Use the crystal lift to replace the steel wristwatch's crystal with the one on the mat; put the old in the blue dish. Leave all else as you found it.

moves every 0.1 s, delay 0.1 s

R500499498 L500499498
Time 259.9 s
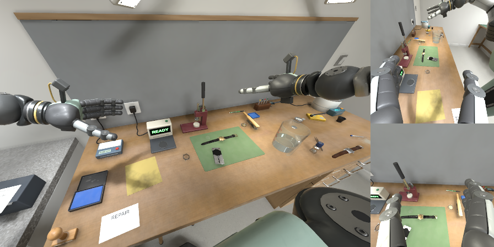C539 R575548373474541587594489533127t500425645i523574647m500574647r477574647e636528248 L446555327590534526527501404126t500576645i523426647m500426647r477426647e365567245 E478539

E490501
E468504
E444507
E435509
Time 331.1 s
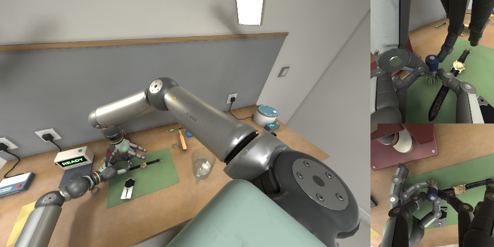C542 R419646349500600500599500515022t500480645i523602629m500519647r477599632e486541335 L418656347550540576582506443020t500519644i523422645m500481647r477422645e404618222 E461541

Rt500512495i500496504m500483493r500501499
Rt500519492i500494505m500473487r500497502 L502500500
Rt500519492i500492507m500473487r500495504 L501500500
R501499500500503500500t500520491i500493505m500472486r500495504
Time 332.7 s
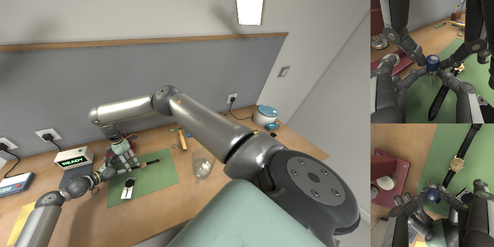C542 R419646349500600500572500431022t500480645i523587641m500519646r477589640e488548337 L418656347550540576582506443020t500519645i523422645m500482646r477422645e404618222 E461541

R501499499500483500500t500493500i500505496m500506500r500505497
R501499499500468500500t500492500i500509493m500506500r500509493
R502499499501459500500t500495500i500511492m500504500r500509493
R501498499501456500500t500503500i500512491m500498500r500508493
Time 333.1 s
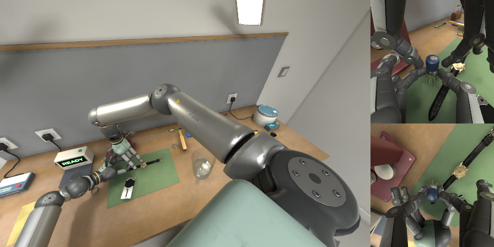C542 R419646349500600500591500458033t500474645i523593637m500524646r477594636e488546336 L418656347550540576582506443020t500519645i523422645m500482646r477422645e404618222 E461541

R501499500500459500500t500505500m500495500r500508493
R501499500500466500500t500505500
R502499499500481501500t500505500m500495500
R501499499500494501500t500505500m500495500
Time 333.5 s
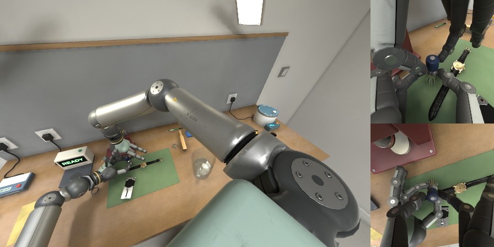C542 R419646349500600500600500510026t500477645i523602629m500521646r477599633e486542335 L418656347550540576582506443020t500519645i523422645m500482646r477422645e404618222 E461541

R501499499500499500500t500502499m500498499
Rt500508497i500498502m500488495r500502498
Rt500513495i500495504m500479491r500499501
R501499499500503500500t500517493i500492506m500475488r500495504
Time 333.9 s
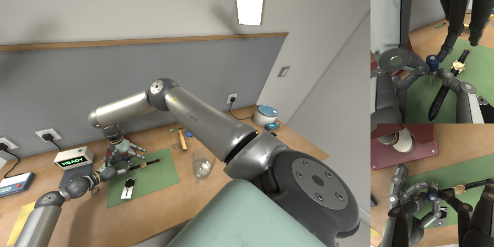C542 R419646349500600500599500516019t500481644i523602630m500517646r477598633e487541335 L418656347550540576582506443020t500519645i523422645m500482646r477422645e404618222 E461541

R501499500500517500500i500494505m500475489r500494504
R501499500500531500500t500517493i500494505m500474488r500494504
R502499500500541500500t500518492i500493505m500473487r500494504
R502499500500545500500m500472487r500493504
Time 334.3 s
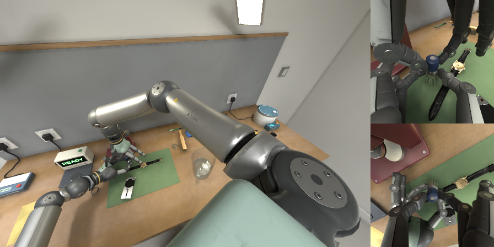C542 R419646349500600500599500483018t500482644i523594637m500517646r477591638e487543335 L418656347550540576582506443020t500519645i523422645m500482646r477422645e404618222 E461541

R502499500500542500500r500493504
R502499499500535500500t500514495i500498501m500479491r500496502e499507501
R502499499500520500500t500505499i500501500m500492498r500502499
Rt500499500i500502499m500501500r500505497
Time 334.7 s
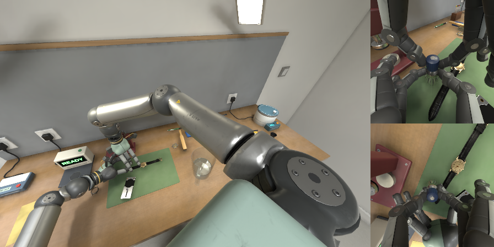C542 R419645349500600500574500433018t500482644i523588640m500517646r477585642e488547337 L418655347550540576582506443020t500519645i523422645m500482646r477422645e404618222 E461541

Rr500504498
Rt500499499
Rm500500499
R502499499500497501500t500498500m500503500
R501499500500484501500t500495500i500504497m500506500r500504497
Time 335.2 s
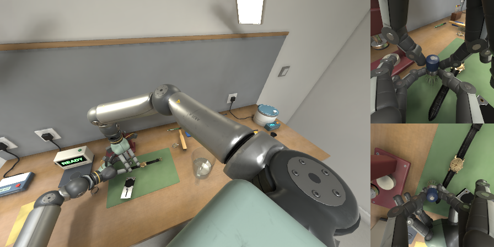C542 R419645349500600500573500431022t500479644i523590639m500519646r477589639e488547337 L418655347550540576582506443020t500519645i523422645m500482646r477422645e404618222 E461541

R501499500500469500500t500494501i500508494r500509494
R501499499501459500500i500508494m500504501r500510492
R501499499501456500500t500501501i500509492m500499501r500510492
R501499499500458500500t500505500i500506495m500496500r500506495
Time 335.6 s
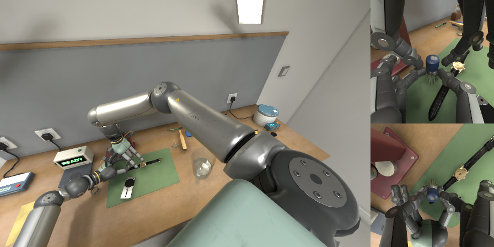C542 R419645349500600500594500466033t500474645i523597634m500524646r477597634e488544336 L418655347550540576582506443020t500519645i523422645m500482646r477422645e404618222 E461541

R501499499500466500500m500495500
R501499500500480500500t500505500m500495500
R502499499t500505500m500495500
Rt500501500m500499500
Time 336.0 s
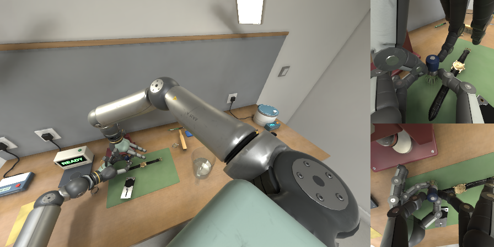C542 R419645349500600500599500513025t500478645i523601630m500520646r477603629e486540335 L418655347550540576582506443020t500519645i523422645m500482646r477422645e404618222 E461541

Rt500506498i500499500m500491497r500499501
Rt500513495i500496503m500480492r500496503
Rt500519492i500494505m500471486r500493506
Rt500518492i500494505r500494505
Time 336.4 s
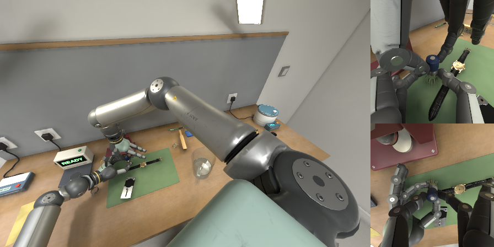C542 R419645349500600500599500515019t500481645i523600631m500518646r477602630e487540335 L418655347550540576582506443020t500519645i523422645m500482646r477422645e404618222 E461541

Rt500520491i500496503m500472486r500494505
Ri500497502r500494505
Rt500519492i500497502r500494505
Ri500497502
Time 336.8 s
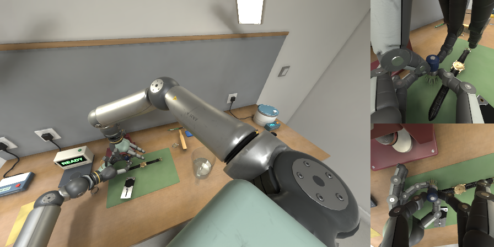C542 R419645349500600500599500515017t500482644i523592638m500516646r477595636e487540335 L418655347550540576582506443020t500519645i523422645m500482646r477422645e404618222 E461541

Ri500497502 L501499499
R501498500
hold
hold
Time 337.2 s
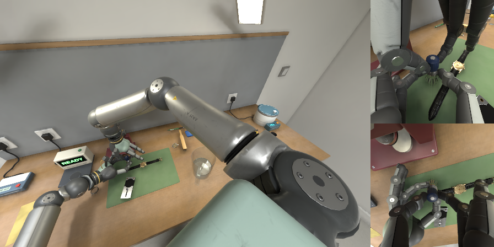C542 R419645349500600500599500515017t500482644i523588640m500517646r477588641e487540335 L418655347550541576582506443020t500519645i523422645m500482646r477422645e404618221 E461541

R501498499
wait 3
R501498500500514501500
R501498500500529500500
R502498499500538500500
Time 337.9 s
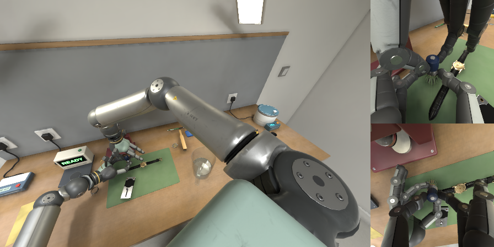C542 R419645349500600500600500506017t500482644i523588641m500517646r477588641e487541335 L418655347550540576582506443020t500519645i523422645m500482646r477422645e404618221 E461541

R502498499500541500500
R502499500500537500500
R501499500500531500500t500514494m500478490r500501499
R501498499500518500500t500505498m500492497r500501500 L501499499
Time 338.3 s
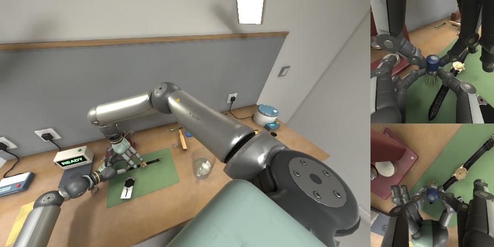C542 R419645349500600500588500452017t500482644i523588641m500517646r477588641e488545336 L418655347550540576582506443020t500519645i523422645m500482646r477422645e404618221 E461541

R502498499500506500500t500499500m500500501
Rm500501500r500501499
R502499499500499500500t500499500
Rm500500499r500499501
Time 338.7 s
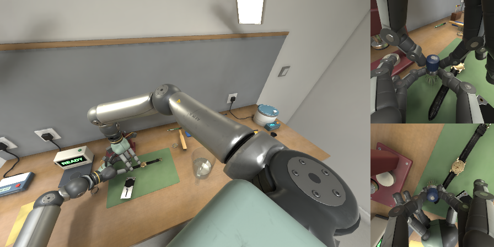C542 R419645349500600500578500438021t500481645i523588641m500519647r477587641e488546337 L418655347550541576582506443020t500519645i523422645m500482646r477422645e404618221 E461541

R501499499500497500500t500497500m500502500r500498502
R501499499500486501500t500493500i500505497m500506500r500505497
R501499499500472501500i500508494r500509494
R502499500501463500500i500508494r500511492e495490495
